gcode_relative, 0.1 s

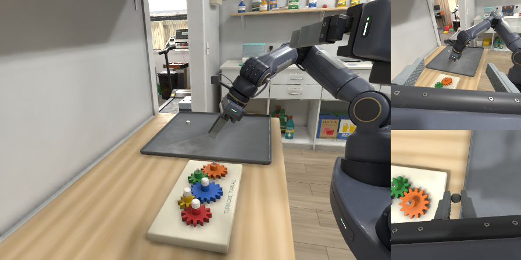R 528 -131 109, 55 11 -83, 20 -98 0, 17. L 290 242 392, 38 -92 -13, -92 -35 -20, 110. Camera 389 637 424, 23 -90 -36, -97 -23 -4

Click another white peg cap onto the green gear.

T1 G91 G1 X-0.2 Y24.7 Z0.4 A-0.4 B-0.1 C2.7 S0.0
